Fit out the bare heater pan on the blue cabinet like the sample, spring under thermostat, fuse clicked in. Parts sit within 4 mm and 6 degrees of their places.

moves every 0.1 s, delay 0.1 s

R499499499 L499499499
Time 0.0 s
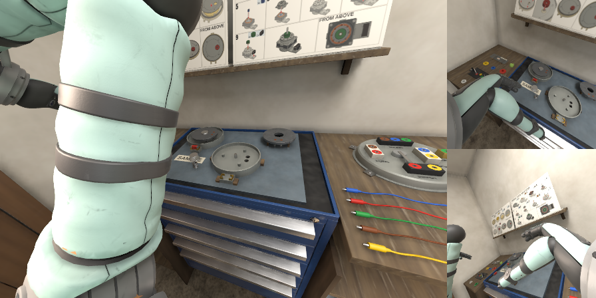C532 R569515269406518530523469592081t513490603i518589604m503590605e613582204 L441519324573567515546468417081t513510603i518411604m503411605e490484291 E544525

E490504
E466515
E433531
E402545
E383553
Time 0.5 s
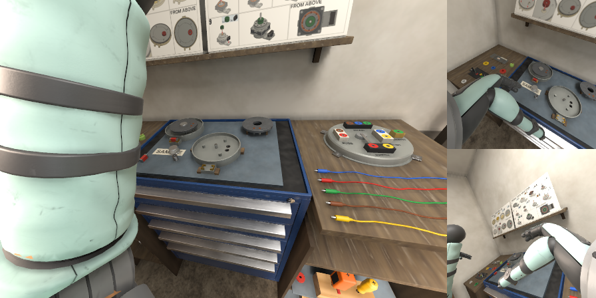C538 R561513280402518513507469595081t513490603i518589604m503590605e616579224 L425517312569567527560468426081t513510603i518411604m503411605e479482288 E534529

E380554
E394548
E424535
hold
hold
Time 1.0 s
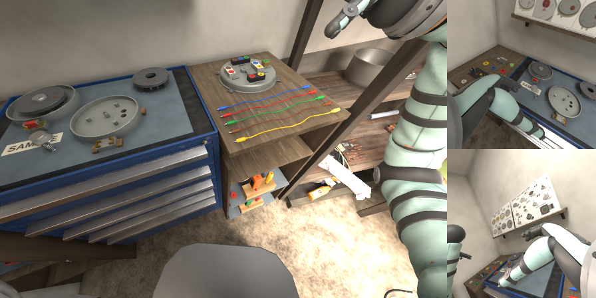C555 R523506306411518458455469584081t513490603i518589604m503590605e599573288 L391510260544567560590468470081t513510603i518411604m503411605e449475269 E501544

hold
hold
hold
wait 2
R500497498 L500497498
R500492497e507490496 L500493498e504493496
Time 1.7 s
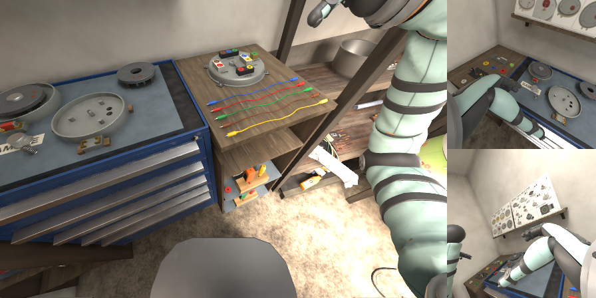C555 R521506307412518457453469583081t513490603i518589604m503590605e598573290 L391510258543567561590468472081t513510603i518411604m503411605e448475268 E500545

R500486497501500500500e513480491 L500487497501500500500e506486493
R501480496e512474488 L500481495e506480492
R500477496e509471488 L500478496e508478492
R500473498e508468490 L500474498e509477491
R500475500e506470492 L500475499e508479493
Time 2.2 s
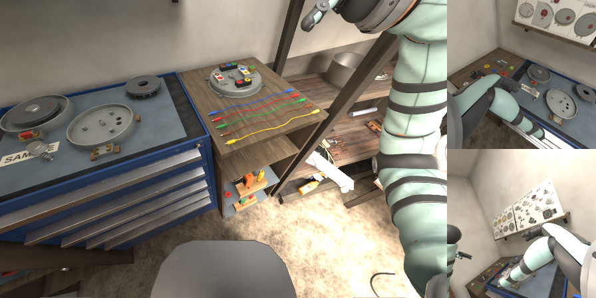C553 R521506310412518457453468582081t513490603i518589604m503590605e603571291 L391510262543566562590468471081t513510603i518411604m503411605e451476268 E500545

R499479500e504475492 L500478500e506481495
R500480500e502477493 L500480501e505481495
R500481499e502478492 L500481500e504481496
R500480499e502477492 L499480498e503480496
R500477499e502475493 L499478498e504480495
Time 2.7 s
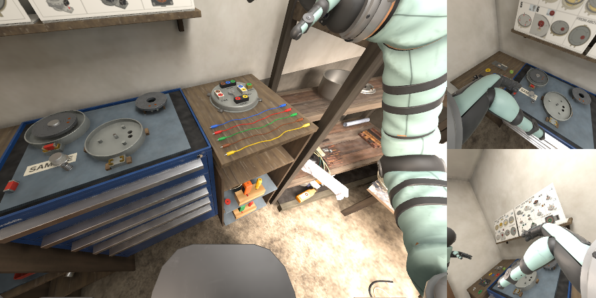C550 R521507317412518456453469582081t513490603i518589604m503590605e605569293 L391511268543566562590468472081t513510603i518411604m503411605e454477270 E500545

R499479499e502476494 L500479499e504481496
R499481499e501478494 L500480500e504482497
R500481500e501479495 L500481500e503482497
R500481500e501479495 L500481500e503482497
R500481500e501479495 L500481500e503482498
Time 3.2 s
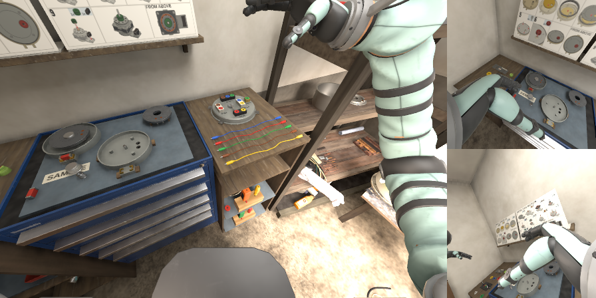C548 R521508322412518456453469582081t513490603i518589604m503590605e606568294 L391513273543566562590468472081t513510603i518411604m503411605e456478272 E500545

R500481500e501478495 L500480499e503481497
R500480499e502477495 L500480499e503480497
R500481499e502477495 L499481499e502480498
R499484500e502480494 L499484499e501481500
R499490500e502486495 L500490500e501486501
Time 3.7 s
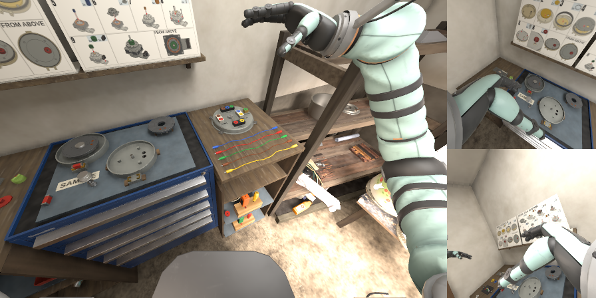C546 R521510326412518456453468582081t513490603i518589604m503590605e607568295 L391514278543566562590468472081t513510603i518411604m503411605e457479274 E500545

R500496500499500500500e502494497 L500496500499500500500e502494501
hold
hold
hold
hold
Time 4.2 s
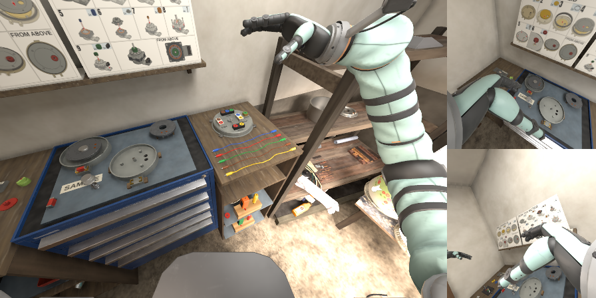C546 R521513327412517456453469583081t513490603i518589604m503590605e608567295 L391516279543567561591468472081t513510603i518411604m503411605e458479275 E500545

B500501501
B503506508
B507516522
B511528538
B514538551
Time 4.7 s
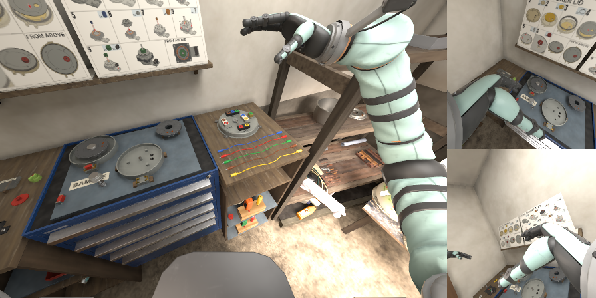C546 R520512328412517456453469583081t513490603i518589604m503590605e604567297 L390515279542567561591469472081t513510603i518411604m503411605e453479277 E500545

B516545560
B518550566
B518551568
B517548565
R505497493 B516543558
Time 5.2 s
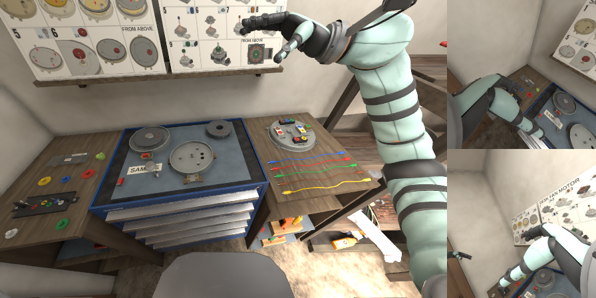C546 R521512327412518456453470583081t513490603i518589604m503590605e613567289 L391517278543567561590468472081t513510603i518411604m503411605e462479273 E500545

B513535547
B509525534
B505513518
hold
hold
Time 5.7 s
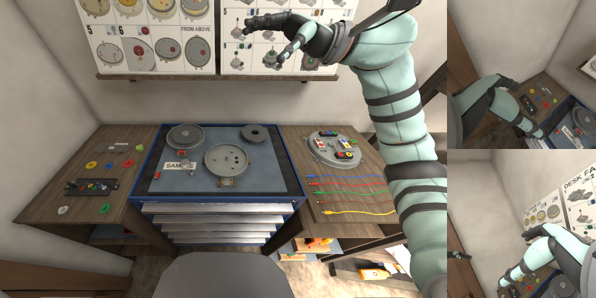C546 R522512327412518456453470583081t513490603i518589604m503590605e611567293 L392517278543566561590467472081t513510603i518411604m503411605e461479274 E500545

L506496498
hold
hold
hold
hold
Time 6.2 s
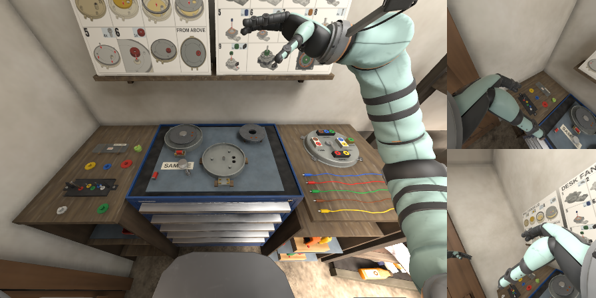C546 R521512327412517456453469583081t513490603i518589604m503590605e608567295 L391516279543567561590468472081t513510603i518411604m503411605e458479275 E500545

hold
hold
hold
hold
R498497499496499502500
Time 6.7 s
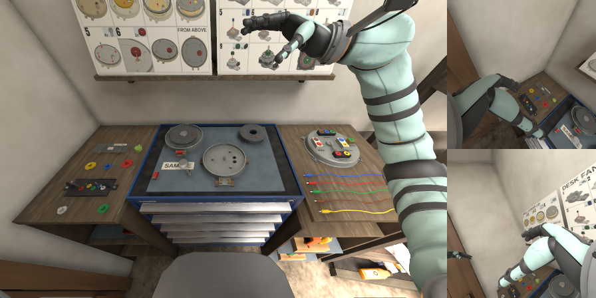C546 R521512327412517456453469583081t513490603i518589604m503590605e608567295 L391516279542567561591468472081t513510603i518411604m503411605e457479275 E500545

R497495498490498504500e501500499
R497493497484496507500e504499497
R497490496477495511500e504500497
R499488498469494514500e504501497
R501488502462492516500e505501496
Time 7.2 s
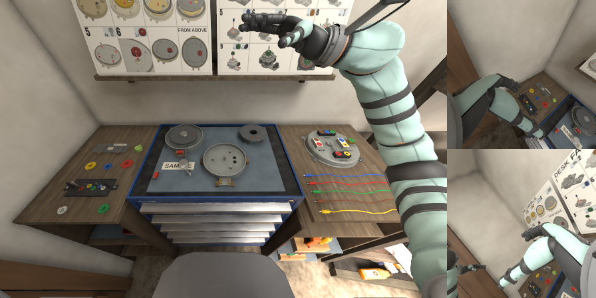C546 R520507326416484449449493586081t513490603i518589604m503590605e610567293 L391516279543567561590468472081t513510603i518411604m503411605e458479275 E500545

R503488507455490518500e506500495
R505491514448489520500e506501494
R507496523442488522500e507500493
R509504532437488524500e508499493
R511515539433488526500
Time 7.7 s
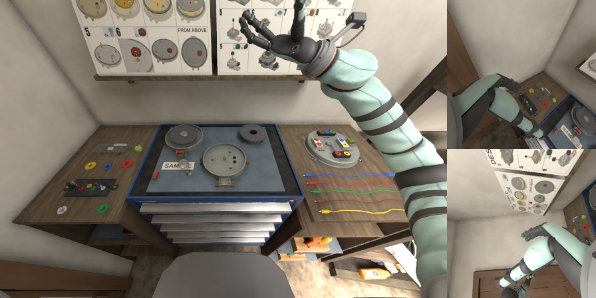C546 R525503339445417490424543549081t513490603i518589604m503590605e613567290 L391516279543567561591468472081t513510603i518411604m503411605e458479275 E500545

R513529543430489528500
R514543544428491530500
R515557541427494532500
R516569533428498533500e511495490
R517578524430503533500e509496491
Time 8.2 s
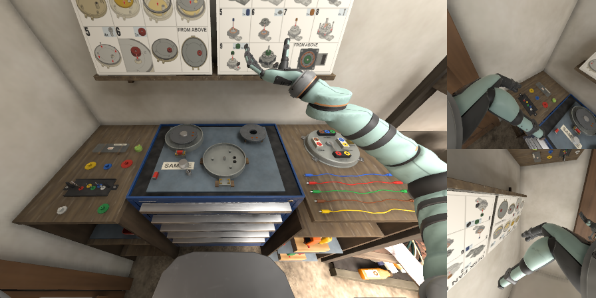C546 R534532365486457589401508488081t513490603i518589604m503590605e618567285 L391516279543567561590468472081t513510603i518411604m503411605e458479275 E500545

R517582513434508532500e509497491
R516582501438511530500e508496492
R517576491444515527500e507495493
R516569484450517523500e506495494
R514560479456518519500e505496495
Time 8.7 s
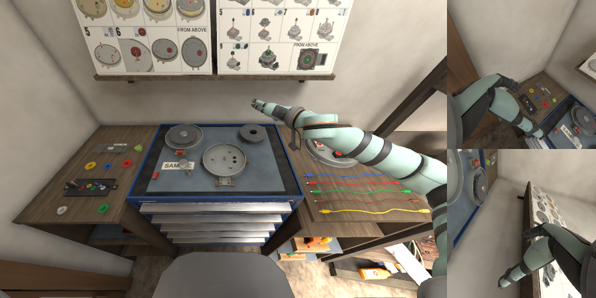C546 R543575366502554584412461527081t513490603i518589604m503590605e622567281 L391516279543567561590468472081t513510603i518411604m503411605e458479275 E500545

R513550477463518515500e504497496
R511539478470516511500e504497496
R508528481477513508500e502498498
R505517486485509505500e501498499
R503509492492505502500
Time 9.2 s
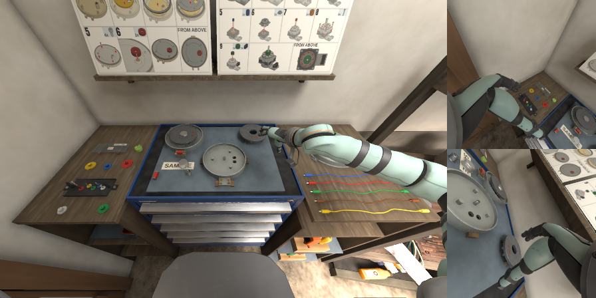C546 R550601354503592539436472571081t513490603i518589604m503590605e624566278 L391516279543567561591468472081t513510603i518411604m503411605e458479275 E500545

hold
hold
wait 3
R498497498
R498496498
hold
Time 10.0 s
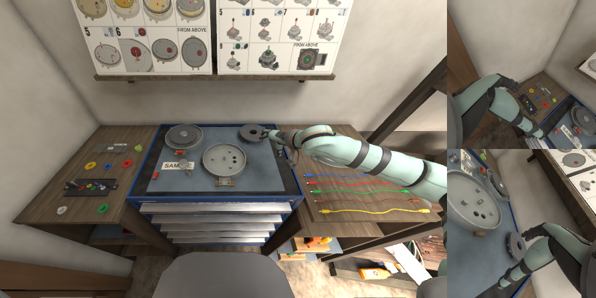C546 R550602353503594535438474574081t513490603i518589604m503590605e624566278 L391516279543567561591468472081t513510603i518411604m503411605e458479275 E500545

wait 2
L499499499
L497499499501499501500
L494498499502498502500e496503506
L490496499503497504500e492506511
L485494499504496507500e489508514
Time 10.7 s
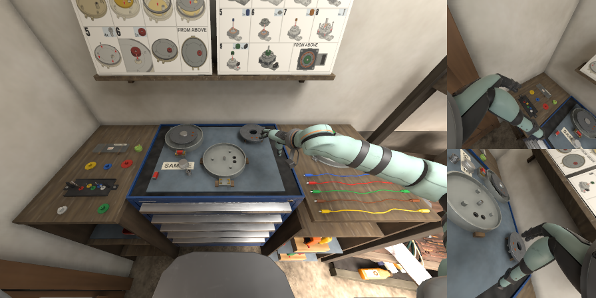C546 R550602353503594535438474574081t513490603i518589604m503590605e624565279 L390516279541566563591470473081t513510603i518411604m503411605e457479276 E500545

L481493498505494510500e485511518
L477490496505493513500e482514521
L475487494505493517500e479518522
L473484492504492521500e476522524
L473479489502491525500e472526525
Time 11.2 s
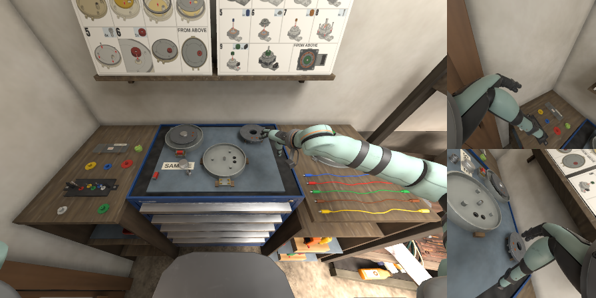C546 R550602353503594535438474574081t513490603i518589604m503590605e624566278 L378511278518567572598493481081t513510603i518411604m503411605e448486286 E500545

L475474487498492530500e469530525
L478469486494492535500e467535524
L484463488490493540500e465538520
L493459492484495543500e462542517
L503457499477496546500e460545512
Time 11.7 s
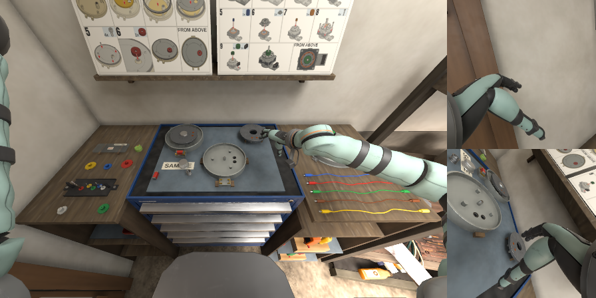C546 R550602353503594535438474574081t513490603i518589604m503590605e624565278 L364496272466568565586551493081t513510603i518411604m503410605e431503298 E500545

L512458509471498548500e459547507
L521463522464500549500e459548501
L528471534458501549500e459547494
L524482534458500546500e451547483
L511490519465498539500e438539462
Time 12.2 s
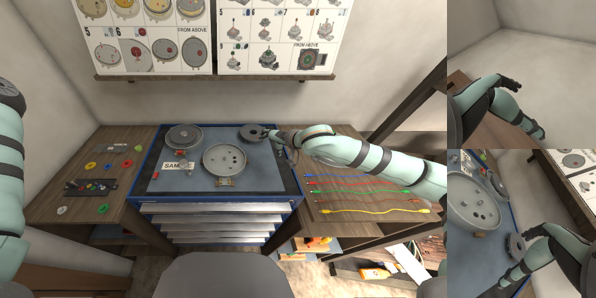C546 R550602353503594535438474574081t513490603i518589604m503590605e624565278 L371474280412538528518583447081t513510603i518411604m503410605e408528301 E500545

L509493511475499530500e437525445
R499498497 L527494535487507516500e452508445
L546503564496516501500e473496462
L555515571499517495500e489490480
L555525565498515495500e496491491
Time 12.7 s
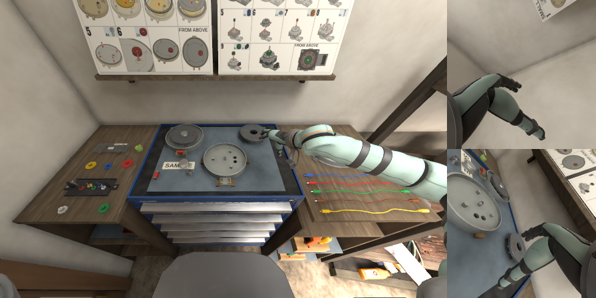C546 R550602353503594535438474574081t513490603i518589604m503590605e625566279 L385472301404506526482556419081t513510603i518411604m503410605e383538278 E500545

L547534556496513494500e498492494
L537540547495510492500e498491494
L527546538494508490500e498491493
L519549531494506490500e498493493
L512547525494504490500e497495493
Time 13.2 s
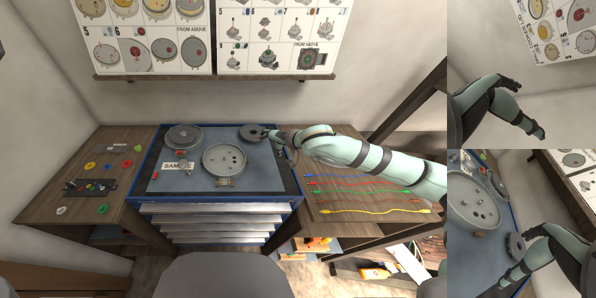C546 R550602352503594535438474574081t513490603i518589604m503590605e624565278 L407492331412521543473552419081t513510603i518411604m503410605e380533273 E500545

L508546520494502489500e498495494
L505543515495501489500e498496494
L503538511495500491500e498497495
L500532507495499492500e499498497
L499526504497499493500e500499498
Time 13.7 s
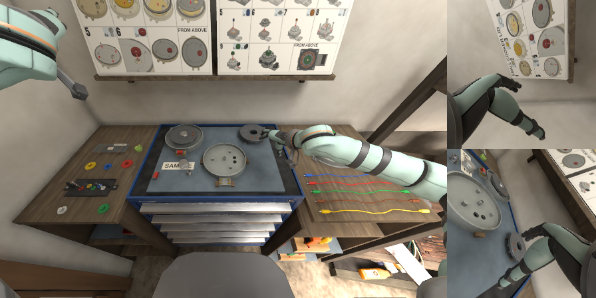C546 R550602353503594535438474574081t513490603i518589604m503590605e624565278 L411519342418541541481548414081t513510603i518411604m503410605e379530271 E500545

L499518501498499495500e499499498
L499511500498499497500e500498499
L499504499e501499500
hold
hold
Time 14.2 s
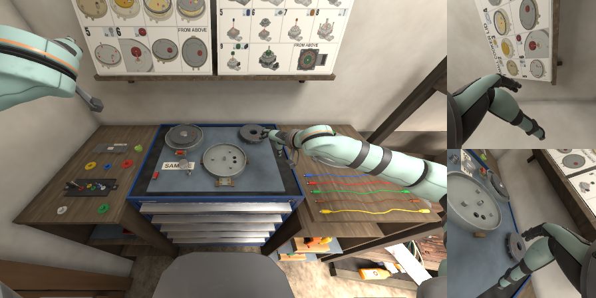C546 R550602353503594535438474574081t513490603i518589604m503590605e624565278 L411529344421549537486545412081t513510603i518411604m503410605e379530269 E500545

hold
hold
hold
L500497497
hold
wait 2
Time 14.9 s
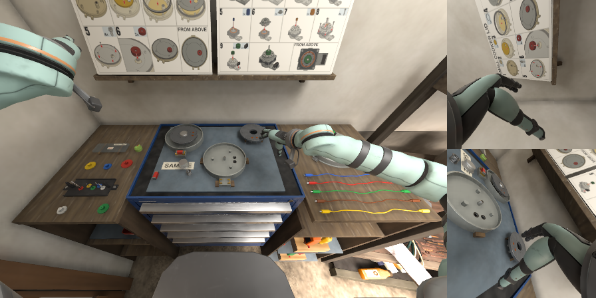C546 R550602352503594535438474574081t513490603i518589604m503590605e624565278 L411528343421549538486545412081t513510603i518411604m503410605e379529269 E500545

L501500499499500500500
L502506501495502501500
L505516504488505503500
L510529506480509504500
L515542507472514505500e502514511
L521552506466520505500e505518515
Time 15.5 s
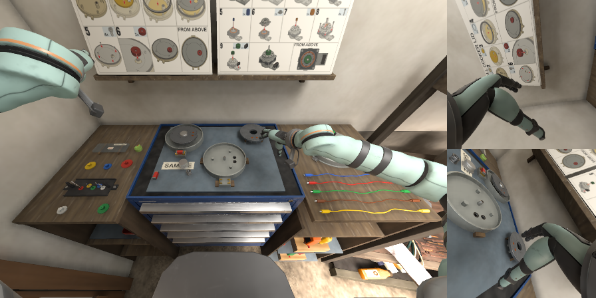C546 R550602353503594535438474574081t513490603i518589604m503590605e624565278 L413536345422552534478528407081t513510603i518411604m503410605e379531271 E500545

L527559503463526505500e504520514
L532562499463533503500
L538562494464538500500
L543558489468541495500
L546552486474543490500
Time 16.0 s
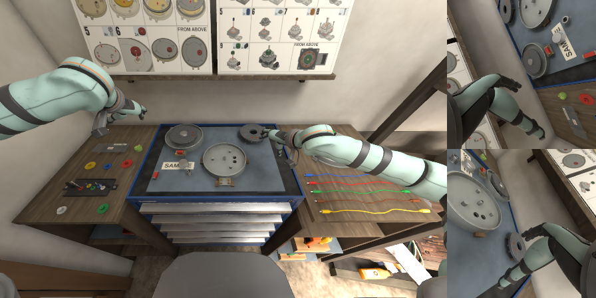C546 R550602352503594535438474574081t513490603i518589604m503590605e624565278 L430570346435569532432466436081t513510603i518411604m503410605e382542278 E500545

L547544485480542486500
L545534485486537482500e507527507
L541525487491532480500e506524504
L536517489496526481500e506523503
L529511492499519483500e506520502
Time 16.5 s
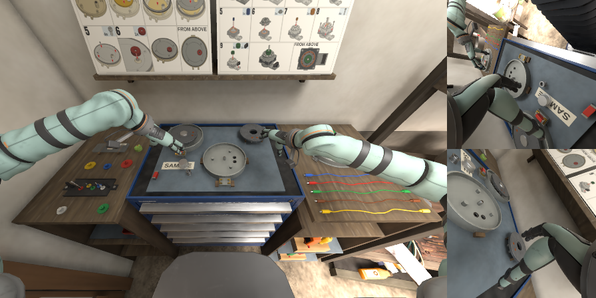C546 R550601352503594535438474574081t513490603i518589604m503590605e624565278 L456594339484592536403479512081t513510603i518411604m503410605e386558283 E500545

L521507494500513486500e504517500
L513503496501508490500e503510500
L506500498501504495500
hold
hold
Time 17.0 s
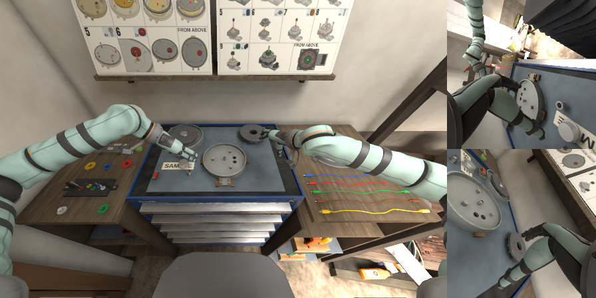C546 R550602352503594535438474574081t513490603i518589604m503590605e624565278 L468598337513592536406500534081t513510603i518411604m503410605e387565283 E500545

L500499499
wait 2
L500502499t500498501i500502501m500503500
L500507499t500492501i500508501m500508500
L500509499t500489501i500511501m500512500
L500509498t500488500i500512500m500512500
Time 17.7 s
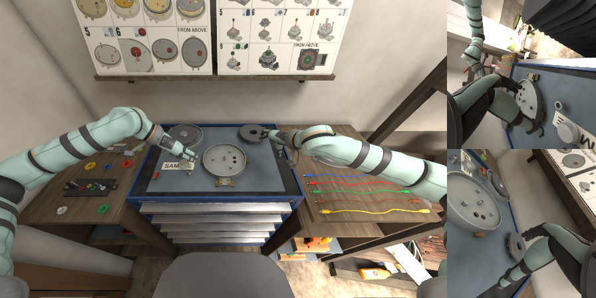C546 R550602352503594535438474574081t513490603i518589604m503590605e624566278 L468601337513592536406500534076t513505604i518417606m503416605e388566283 E500545

L500510498t500489500i500511500m500512500
L500512499t500488500i500511500m500512500
L499513499t500492500i500504500m500503500
L500512499t501476496i500514498m500507498
L500511499t500498500i500503500m500503500
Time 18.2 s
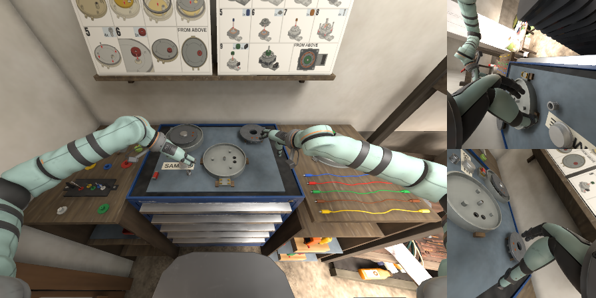C546 R550602352503594535438474574081t513490603i518589604m503590605e624566278 L468608337513592536406500534045t513489604i518432605m504431605e388570282 E500545

L500511499t501485497i500512498m500508499
L500511499t499508501i500496501m500500501
L500510499
L500508499
L500505499
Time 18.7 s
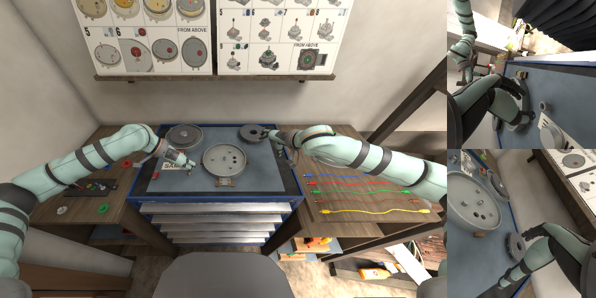C546 R550602352503594535438474574081t513490603i518589604m503590605e624566278 L468614337513592536406500534037t512484604i518435606m504435605e389574281 E500545

L499504499
L500504499
hold
L500499498
hold
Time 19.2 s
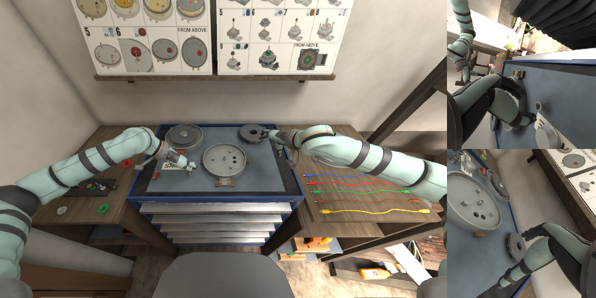C546 R550602352503594535438474574081t513490603i518589604m503590605e624566278 L468617337513592536406500534040t512487604i518434606m503434605e389576280 E500545

hold
L500506501t501497500i500504500m500503500
L500513503t501494500i500506500m500505500
L500516503499499500500i500506500m500505500
L500515501t500496500i500507500m500505500
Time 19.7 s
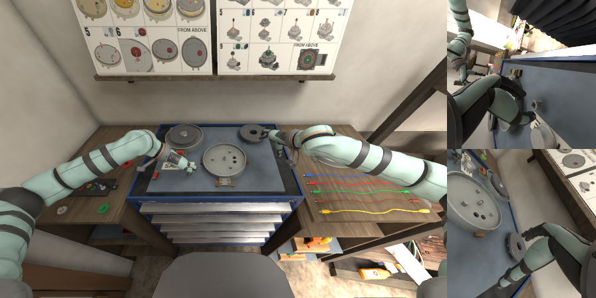C546 R550602352503594535438474574081t513490603i518589604m503590605e624566278 L468621338513592536406500534033t513483604i518438606m504437605e390578281 E500545

L500512499t500496500i500507500m500505500
L500509499i500507499m500505500
L500505499t500497500i500507499m500505500
Lt500496500i500506500m500505500
Lt500496500m500505500
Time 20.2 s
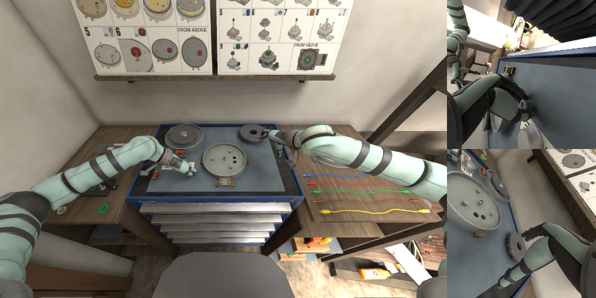C546 R550602352503594535438474574081t513490603i518589604m503590605e624565278 L468627338513593535406500533019t513479604i518448605m504445605e392581280 E500545

Lt500501500i500499500m500505500
Lm500505500
Lm500505500
Lm500506500
Lt500494499i500503499m500501499
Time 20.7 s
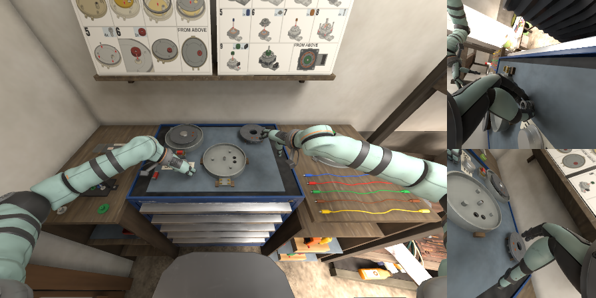C546 R550602352503594535438474574081t513490603i518589604m503590605e624566278 L468627338513593535406500533017t513480605i518448605m504452606e392581280 E500545

L500493499t500492499i500504499m500499499
L500484499m500499499
L502475500t500495499m500502499
L506468501t500495499i500504499
L515471505t500494499i500505499
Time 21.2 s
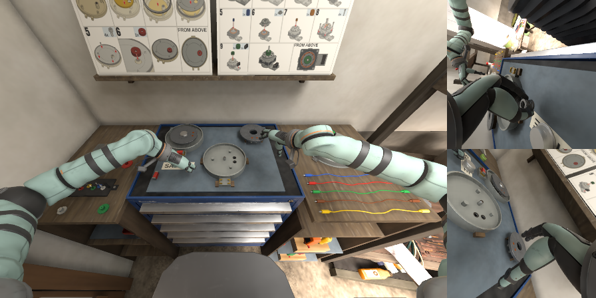C546 R550602352503594535438474574081t513490603i518589604m503590605e624566278 L468619339513593536406500533015t513477604i518449605m503451605e391578281 E500545

L529481511
L539489516
L543495518
L544497518501500500500t501493498i499505498m500503499
L544497517t501492498
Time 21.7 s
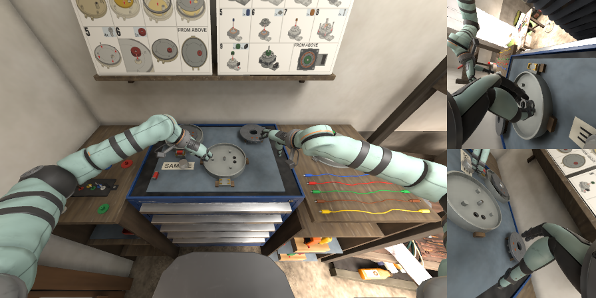C546 R550602352503594535438474574081t513490603i518589604m503590605e624565278 L487612347513593535406500534014t512477605i518450605m503451605e403575293 E500545

L539497515t501491498i499506498
L532498512
L523501508
L512505504
L504506501t501493499i500505499
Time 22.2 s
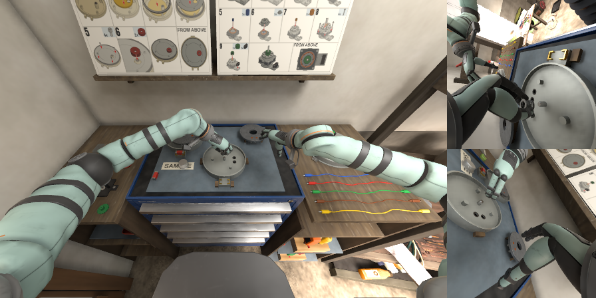C546 R550602352503594535438474574081t513490603i518589604m503590605e624565278 L504612354513593535406500534014t512477605i518450605m503452605e420575303 E500545

Lt501494499i500504499m500502499
hold
hold
hold
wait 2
L498499499
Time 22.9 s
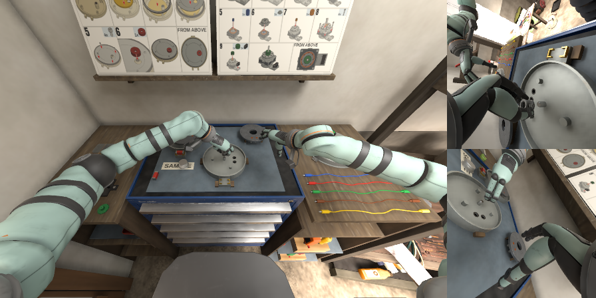C546 R550602352503594535438474574081t513490603i518589604m503590605e624565278 L505614354513592536406500534014t513477605i518450606m503452605e422576303 E500545

hold
L499498499
hold
hold
L500501499498500501500
L501503499495500501500
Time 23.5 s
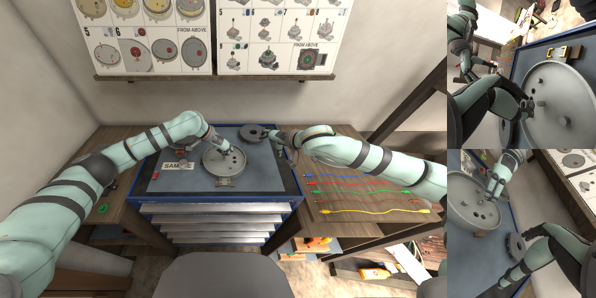C546 R550602352503594535438474574081t513490603i518589604m503590605e624565278 L505614354513592536406500533014t513477605i518450606m503452605e422576303 E500545

L501505500495500501500
L501507499496500501500
L500510499
L499512499
L499512498
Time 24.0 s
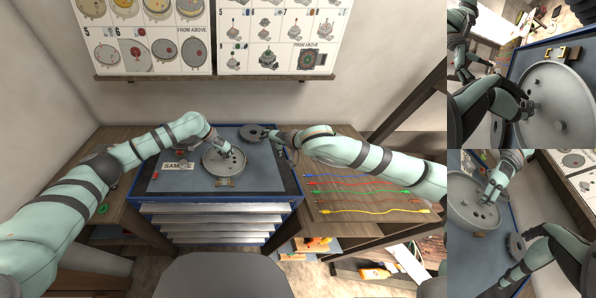C546 R550602352503594535438474574081t513490603i518589604m503590605e624565278 L505618354511595529406501534014t513477605i518450606m503452605e425577304 E500545

L499510498
L499505499
hold
hold
L499498499t500497499i500503499m500501500
